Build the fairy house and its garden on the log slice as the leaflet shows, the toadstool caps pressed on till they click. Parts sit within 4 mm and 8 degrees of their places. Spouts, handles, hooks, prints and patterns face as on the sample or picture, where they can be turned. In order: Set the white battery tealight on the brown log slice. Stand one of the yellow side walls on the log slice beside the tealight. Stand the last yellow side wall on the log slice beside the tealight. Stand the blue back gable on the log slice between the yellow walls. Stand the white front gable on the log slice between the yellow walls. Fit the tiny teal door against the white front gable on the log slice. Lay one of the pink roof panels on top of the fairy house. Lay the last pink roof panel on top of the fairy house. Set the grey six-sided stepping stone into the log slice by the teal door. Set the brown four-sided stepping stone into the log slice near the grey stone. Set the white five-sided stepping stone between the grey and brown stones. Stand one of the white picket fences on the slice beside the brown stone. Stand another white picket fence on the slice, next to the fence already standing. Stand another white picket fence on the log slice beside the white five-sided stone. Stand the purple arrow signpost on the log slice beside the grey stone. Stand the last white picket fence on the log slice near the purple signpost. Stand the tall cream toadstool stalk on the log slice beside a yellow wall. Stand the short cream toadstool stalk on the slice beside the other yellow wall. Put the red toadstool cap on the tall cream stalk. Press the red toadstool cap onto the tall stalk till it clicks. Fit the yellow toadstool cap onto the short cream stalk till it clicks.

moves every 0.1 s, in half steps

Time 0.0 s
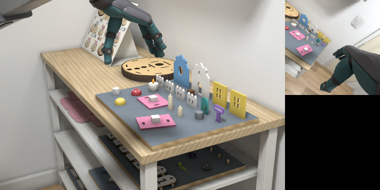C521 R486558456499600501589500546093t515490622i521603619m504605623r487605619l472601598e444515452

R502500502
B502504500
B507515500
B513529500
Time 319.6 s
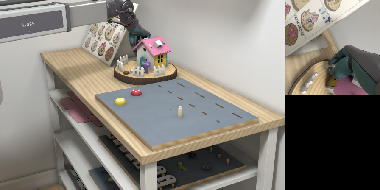C521 R486610658501600491555507583003t515539621i524557622m506558623r492529564l483531556e454557620

R519504513
R521504516
R524504518
R524504520
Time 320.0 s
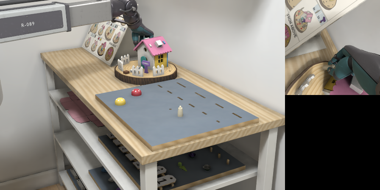C521 R489610661501600491555508583004t515537622i523556621m506557623r492529564l483531556e458557623

R527504523
R527504523
R527504523t501519492i499495498m499493496
R524504522
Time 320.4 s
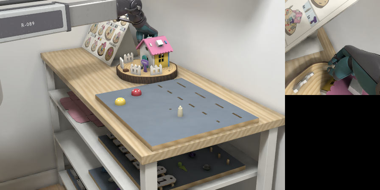C521 R494610665500600490556508583004t516537622i523556622m506556623r492529564l483531556e462557628

R522506520
R520506519t500519492m500494498
R519506517
R517506513
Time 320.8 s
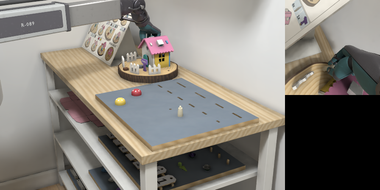C521 R497610669500600490556508583004t517536622i523556621m506556623r492529564l483531556e466557631

R514506510
R509506506t498520492i499496499m500496498
hold
R502506500
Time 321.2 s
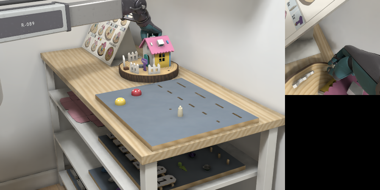C521 R498610669501600491556507583004t517537622i524556622m506556623r492529564l483531556e467557632

R500506498
R500506498t498519492m500493497
hold
hold
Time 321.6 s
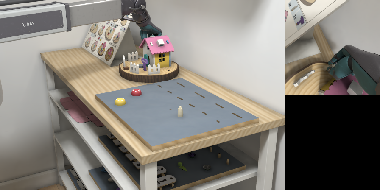C521 R498610669501600491556507583004t517539621i524557622m506558623r492529564l483531556e467557632

R497504496t498520491i499493498m500491496
R493504495t498521490i499492498
R491504496m500490495
R491504496i498493498
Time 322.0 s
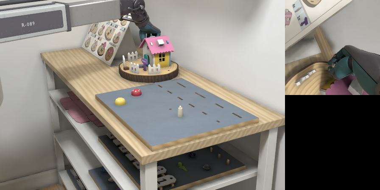C521 R497610669501600491556507583003t516540621i525556622m506559624r492529564l483531556e465557631

R495508497
R500510498
R500512498
R500514498
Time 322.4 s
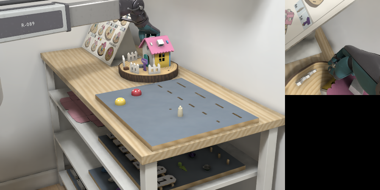C521 R496610668501600491556507583003t515540621i524556622m506559623r492529564l483531556e465557631

R500516498
R502518498t500519491i498495498m499487494
hold
hold
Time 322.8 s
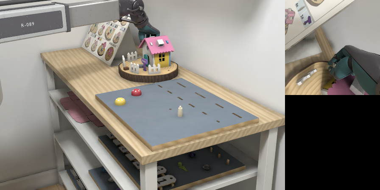C521 R496611668501600491556507583002t514541620i524556622m505560624r492529564l483531556e465558631

hold
hold
R500512498501494496500
R497510496502488489500
R495510497504486487500
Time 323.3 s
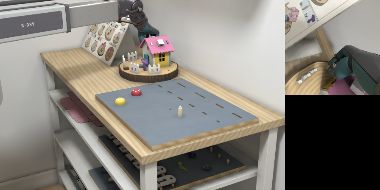C521 R496611668506600492552503585002t514541620i524556622m504560624r492529564l483531556e463559629

R493510497504484487500
R495510497504484489500
R497510496504486491500
R499510496503490495500i499494498m501485493
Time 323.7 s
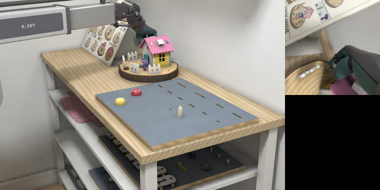C521 R495611668515599497542496591002t514541620i524556622m504560624r492529564l483531556e460561626

R502510498500492498500
R502510498
hold
R502508500500500502500
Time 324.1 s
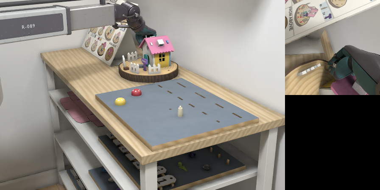C521 R495612668517599498539496592002t514541620i524556621m505560624r492529564l483531556e460561625

R502508500
Rt501513494i499496499m501489495r500500499
R502506500t500504499i500499500m500496499
Rt500499500i500501500m499500500r499500500
R502504500m499500500r499500500
R502502500m500501499r500501500
R502498500t500500499i500501500r501500500
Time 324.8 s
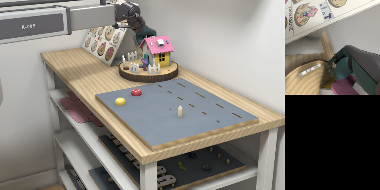C521 R495612668516599498539496592006t514539621i525557622m504562624r492529565l483531557e460561625

Rt500498500i500503501m500503500
R502496502t500492500i501510501m501506499r500500503l500499504
R502494502t501489501i500513501m501506499r499501507l499500505
R502490500t501492501i499506500m502502499r499501506l499501509
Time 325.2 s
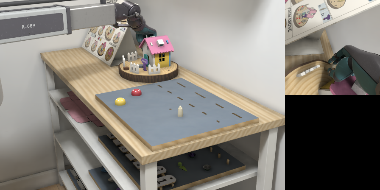C521 R495611668516599498539496592020t514532621i525566623m505568623r492529568l482530560e461561626

R502484500l500501508
R500476500r499501503l500501504
R496466499r499501503l500501502
R484452493r500501503l500501502
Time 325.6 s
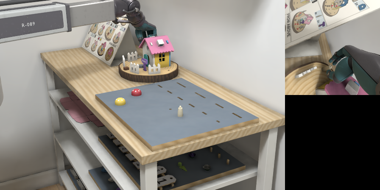C521 R494606668516599498539496592024t514528621i524567623m506567623r491531574l482532566e460556626

R475444486r500501503l500501502
R473454485l501501502
R477472486r500500502
R488488492
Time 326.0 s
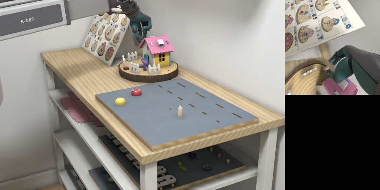C521 R489597666516599498539496592024t514528621i524567623m506567623r491532577l482533568e455548623

Rl500500501
R502500500
Rl500500501
R502496498t501497500i500503500m500503500l500500501
R502476498t501495500i500504500m500504500
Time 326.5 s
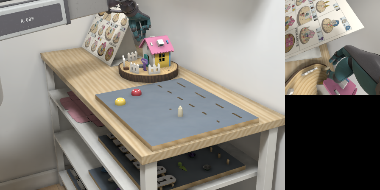C521 R488595665516599498539496592025t515528621i524568623m506568623r491532578l482533569e454547622

R500458492l500500501
R492462459
R484478424500502500500
R482490404502506502500
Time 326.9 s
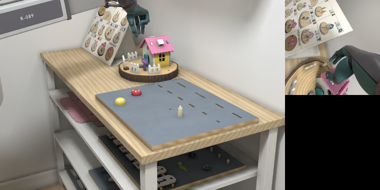C521 R486588657516599498540496592033t515523621i524571623m506571623r491532578l482532570e451542615

R485500397501508504500
R488506394501508504500
R492508394501510504500
R501508396501510504500
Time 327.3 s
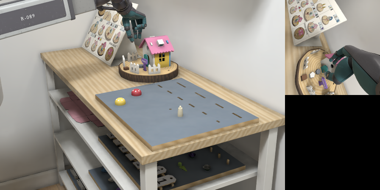C521 R483588637514599499545495589033t515523621i524571623m506571623r491532578l482532570e446542594

R511510396501510504500
R519512397501510504500
R526512399500510502500
R532512400500510502500
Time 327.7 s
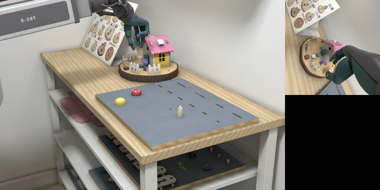C521 R486591611512599499552494585033t515523621i524571623m506571623r491532578l482532570e446545575

R534512400499510504500
R536512400499510504500
R534512402500510502500
R530512401500510502500
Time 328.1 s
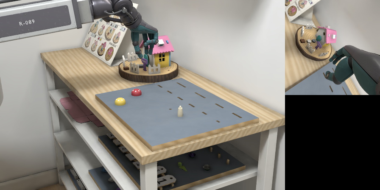C521 R493593592509600500558495581033t515523621i524571623m506571623r491532578l482532570e451547558

R528512401498508502500
R524514400498508502500
R520516399498510502500
R518516399500510502500
